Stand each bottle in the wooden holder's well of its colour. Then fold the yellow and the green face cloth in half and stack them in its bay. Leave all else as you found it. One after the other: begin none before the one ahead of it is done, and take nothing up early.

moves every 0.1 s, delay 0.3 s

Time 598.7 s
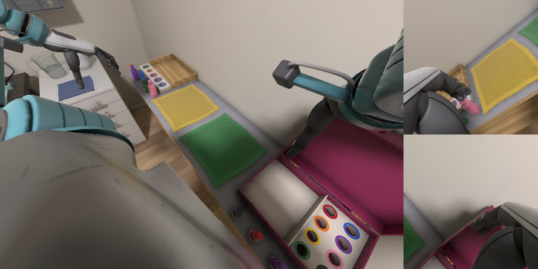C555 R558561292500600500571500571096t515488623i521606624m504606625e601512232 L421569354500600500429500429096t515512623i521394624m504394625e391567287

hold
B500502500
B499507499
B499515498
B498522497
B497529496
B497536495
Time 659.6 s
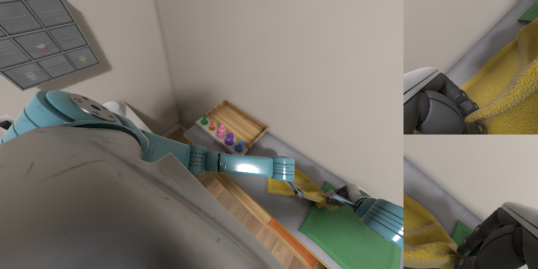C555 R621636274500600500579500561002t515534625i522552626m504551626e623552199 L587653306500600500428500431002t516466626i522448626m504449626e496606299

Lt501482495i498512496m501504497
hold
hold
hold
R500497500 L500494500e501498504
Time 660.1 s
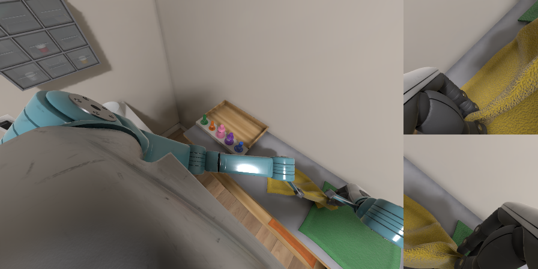C555 R621636274500600500579500561002t515534625i522552626m504551626e623552199 L587653306500600500428500431000t515465625i521449626m504450626e496606299

R500494501 L500487500
R500491502 L499480502501500500500
R498489503501500500500 L497476505501500499500
R496484507502500498500 L494470510502501498500
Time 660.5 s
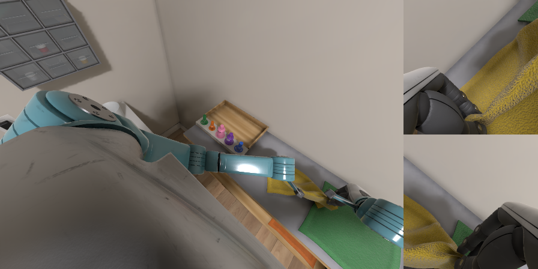C555 R621635274501600500579500561002t515534625i522552626m504551626e623551199 L587651306500600500428500431000t515465625i520449626m504450626e497606300

R493479511503499496500e500491507 L492465515503503496500
R492477513504499495500e500490508 L491463518504504495500
R492477513504500495500 L490463519505503495500
R492476514504500495500 L489462519505503495500
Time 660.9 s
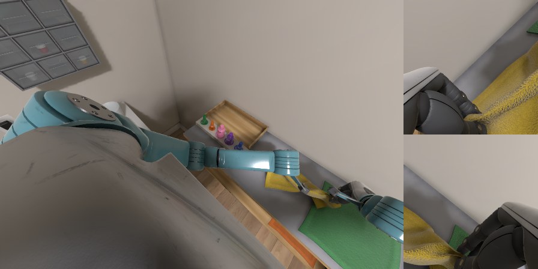C555 R620629276502600502579497561002t515534625i522552626m504551626e623548200 L586639309503600502427504432000t515465625i520449626m504450626e494605304

R491476514504500494500 L490462520504503495500e490493522
R492476514504500494500 L490464519504503496500
R492478514504499495500 L491467517504503496500
R494483510503499497500 L493475513503503497500
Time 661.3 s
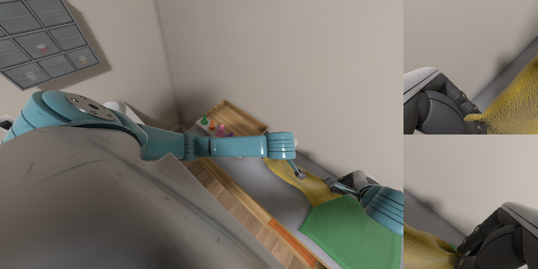C555 R617620282509599507578488561002t515534625i522552626m504551626e623546202 L582625316510599508425513435000t515465625i520449626m504450626e490604310

R496489506502500498500 L495484508502502498500
R499494503 L498493504
hold
L500500501
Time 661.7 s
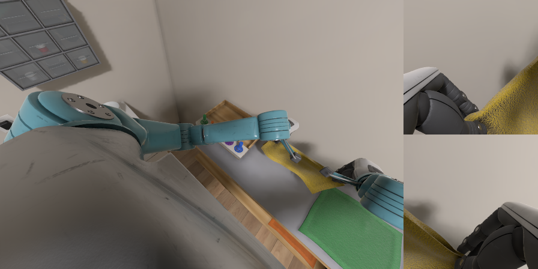C555 R614611287516598513577479561002t515535625i522552626m504551626e622543207 L579611323516598513423521440000t515465625i520449626m504450626e487601317

hold
hold
hold
R500501499
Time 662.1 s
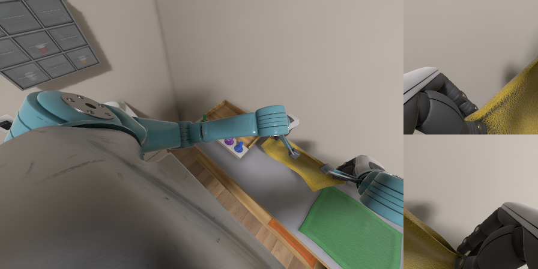C555 R614609288517598514577478560002t515535625i522552626m504551626e622542207 L578609325517598513423522441000t515465625i520449626m504450626e487600318

hold
hold
R501500500
hold
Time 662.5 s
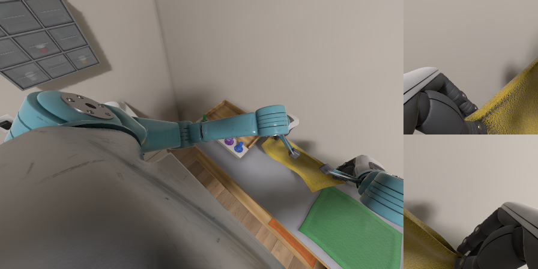C555 R613610288517598514577478560002t515535625i522552626m504551626e622542207 L578609325517598513423522440000t515465625i520449626m504450626e487600318

hold
hold
B500504500
B502515500
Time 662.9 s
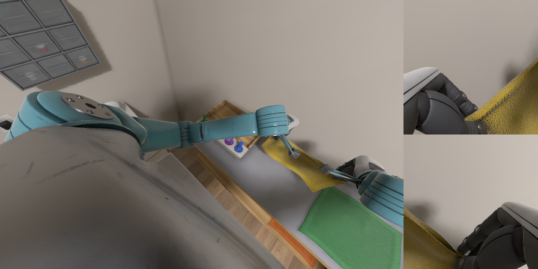C555 R614610288517598514577478560002t515535625i522552626m504551626e622542207 L578609325517598513423522440000t515465625i520449626m504450626e487600318

B504531500
B505544500
B505551500
R499500500 B505550500
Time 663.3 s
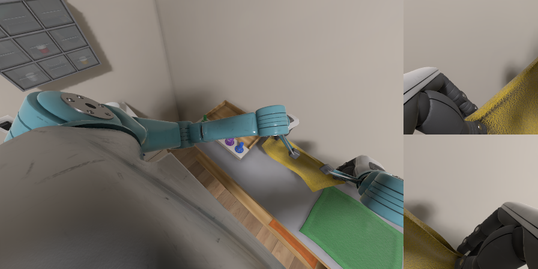C555 R614610288516598514577478560002t515535625i522552626m504551626e620542210 L578609325517598514423522440000t515465625i520449626m504450626e485601321

B504543500
B503531500
B502515500
hold
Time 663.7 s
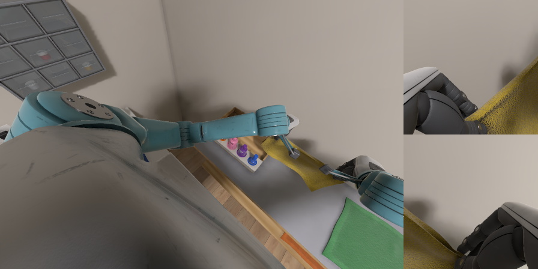C555 R614609288517598514577478560002t515535625i522552626m504551626e621542208 L578609325517598513423522440000t515465625i520449626m504450626e486600320

hold
hold
hold
L499500501
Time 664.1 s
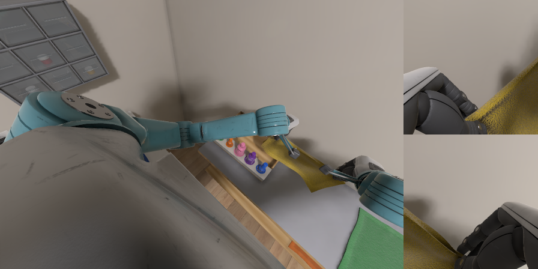C555 R614610288517598513577478560002t515535625i522552626m504551626e622542207 L578610324517598513423522440000t515465625i520449626m504450626e487600318

hold
hold
hold
hold
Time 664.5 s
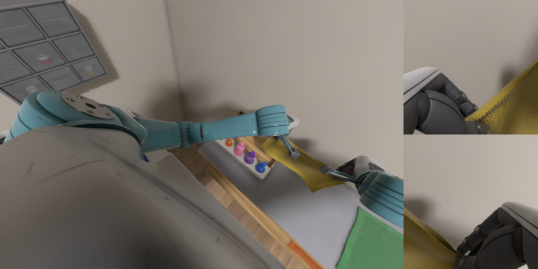C555 R614610288517598514577478560002t515535625i522552626m504551626e622542207 L578609325517598513423522440000t515465625i520449626m504450626e487600318

hold
R495500504500499500500 L495500505
R489500511500498500500 L489500511
R478500521500496500500 L478500521
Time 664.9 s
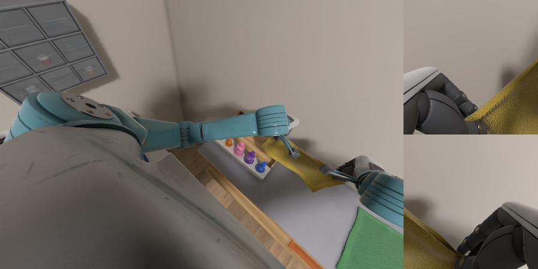C555 R614610288517598514577478560002t515535625i522552626m504551626e622542207 L578609325517598513423522440000t515465625i520449626m504450626e487600318

R470500529500494500500 L469500529
R464499535500493500500 L463500536
R460499538500492499500 L461500539
R459500539500492500500 L459500539
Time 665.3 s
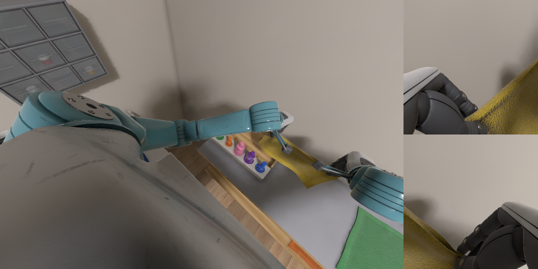C555 R607610294516598514574479564002t515535625i522552626m504551626e619543217 L571609331517598513423522440000t515465625i520449626m504450626e477601322

R460500538500492500500 L459500538500499500500e453486515
R462501536500492500500 L462501536
R466503532501493500500 L466504532
R475511520501495500500 L474512520
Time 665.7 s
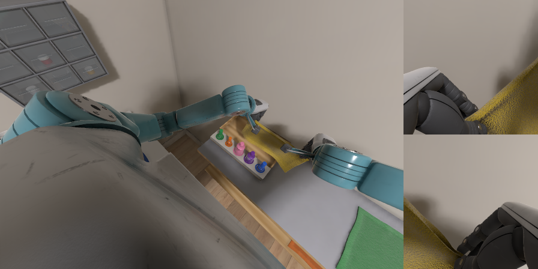C555 R592610308515598516567479571002t516535625i522552626m504551626e613545230 L557609345517598513423522441000t515465625i520449626m504450626e463598327

R484519508 L484520508
R494525502 L494525502
R501527502 L501527503
R510528508 L510528509
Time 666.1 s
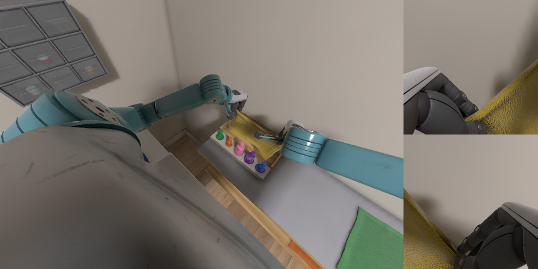C555 R577613321513598517560478577002t516535625i522553626m504551626e603549243 L542613358517598513423522440000t515465625i520449626m504450626e444593329

R516527515 L516527515
R519527518 L519526518
R519527518 L519527518
R520526518 L519526518
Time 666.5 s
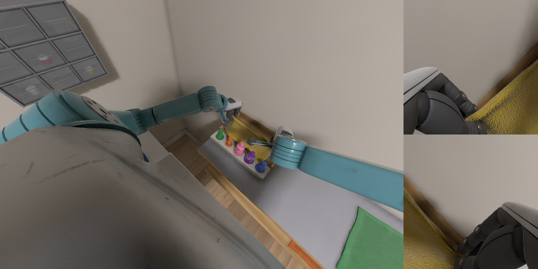C555 R578623323513598517560478577002t516535625i522553626m504551626e601554244 L542623360517598513423522440000t515465625i520449626m504450626e445596327

R519526518 L519526518
R519527518 L518526518
R519526519 L518526517
R519524518e478527504 L518525517
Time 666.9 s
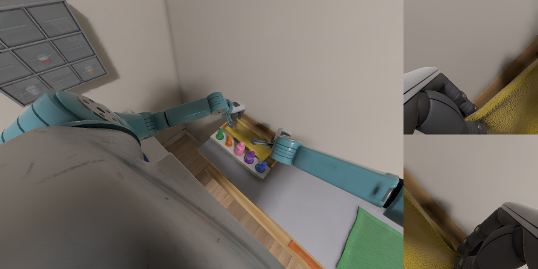C555 R586634331513598517560479577002t516535625i522553626m504551626e597561246 L550635368517598513423521440000t515465625i520449626m504450626e454599326

R518523517e475530503 L517523517
R515518513e476523504 L514516514
R511510510e480514505 L510510510
R507505505e488507503 L505504505
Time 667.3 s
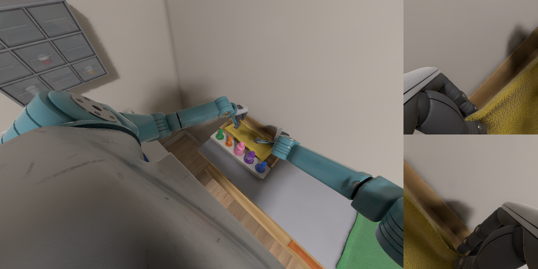C555 R594645339513598517560479577002t516535625i522553626m504551626e589570249 L558646375517598513423521440000t515465625i520449626m504450626e465599326

L501503502
hold
R501502500
Rt500517495 L500502500
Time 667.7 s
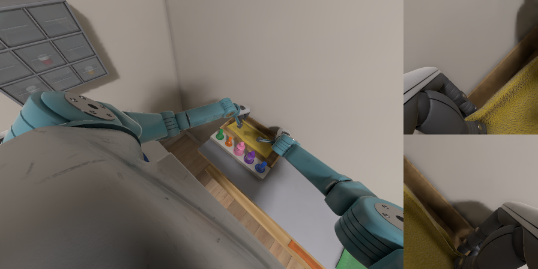C555 R598650344513598517560478577002t516535625i522553626m504551626e581577251 L563650380517598513423522440000t515465625i520449626m504450626e472598327

Rt500511496i498494497m500500498 Lt501490496i500505498m500500498
R501501500t499501498i499505499m500508499 L500501500t500500498i501494500m500491499
Rt499493499i499512499m500512499 Lt500507499i501487501m500487500
Rt499491500i500515500m501513500 Lt500508499i500484500m500486500
Rt500490500i500511499 Lt500509500i500486499
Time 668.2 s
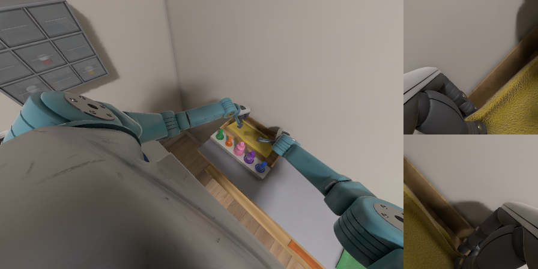C555 R598650344513598517560478577004t516535625i521555626m504554625e581577251 L563650380517598513423522440003t515465625i521448626m504448625e472598327

R500499500t500492500i500504499 L499500500t500508501i500495499
R499495499t500493501i500499500 L498495499t500507501
R497489497 L497489497
R495480495e520493491 L495481495
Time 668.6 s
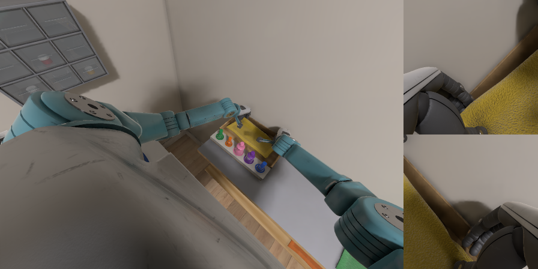C555 R598650344513598517560478577023t515528624i521568625m504565625e581576250 L563650380517598513423522440023t515472624i521432625m504435625e472598327

R492472493t500498500i500503500m500504500e523490490 L493474493t500502500i500497500m500496500
R490468490499501501500t500494500i500509500m500509501e523486491 L490470491499500501500t500506500i500491500m500491500
R488466487498503502500t500491500i500512500m500512500 L488467488498500502500t500509500i500488500m500488500
R485464482497505503500 L486464483498500503500
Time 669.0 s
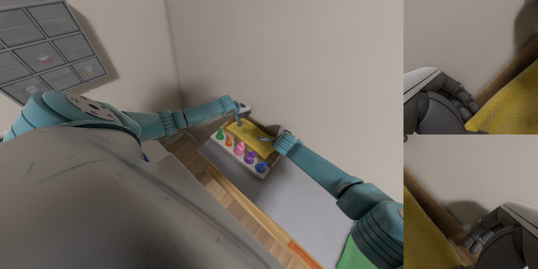C555 R597644342513598518560478577029t515523625i521567626m505567625e586575248 L561644378517598514423522440028t515477624i521433625m504434625e469598327

R485463475496506504500 L486463476497501504500
R493470464495506504500 L492469466496500504500
R502481455495507504500 L501478457496500505500
R510491450496507504500 L509489452496500505500e514504496
